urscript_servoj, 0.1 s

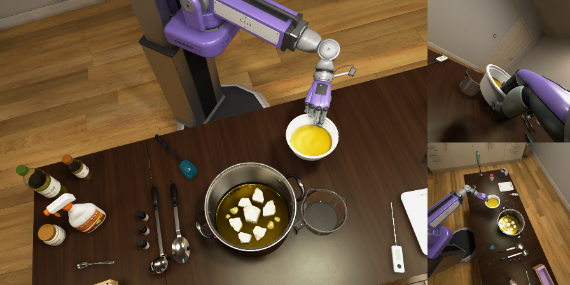R joints 1 81 8 -62 -70 89, 598 -181 232, 11 -38 -92, 26 -88 40, 0, tips 15 41 121, 22 57 122, 4 52 123, -8 29 64, -17 31 56. Torso joints 707. Camera 766 -802 1328, -35 31 -88, 83 54 -14
servoj([0.0236, 1.4177, 0.008, -1.0774, -1.2277, 1.5549])
rq_move(255)
set_thumb([0.015, 0.041, 0.121])
set_index([0.022, 0.057, 0.122])
set_middle([0.004, 0.052, 0.123])
set_ring([-0.008, 0.029, 0.064])
set_little([-0.017, 0.031, 0.056])
set_torso([0.707])

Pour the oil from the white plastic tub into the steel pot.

servoj([0.1153, 1.4401, 0.004, -1.0791, -1.1705, 1.5000])
set_thumb([0.014, 0.060, 0.112])
set_index([0.022, 0.051, 0.120])
set_middle([0.005, 0.041, 0.117])
set_ring([-0.008, 0.029, 0.063])
set_little([-0.017, 0.031, 0.057])
